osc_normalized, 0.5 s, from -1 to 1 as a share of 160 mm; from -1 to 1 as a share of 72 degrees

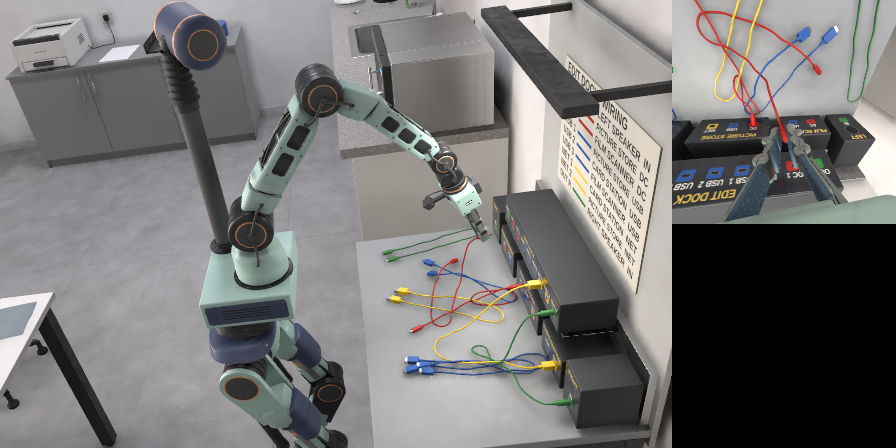R 596 116 177, 37 12 -92, -28 96 1, 11. Base. Camera 313 -1231 1160, -6 83 -55, 99 -2 -13

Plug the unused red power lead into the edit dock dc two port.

[0.174, -0.139, 0.093, -0.005, -0.004, -0.203, 1.00, 0.000, 0.000, 0.000]
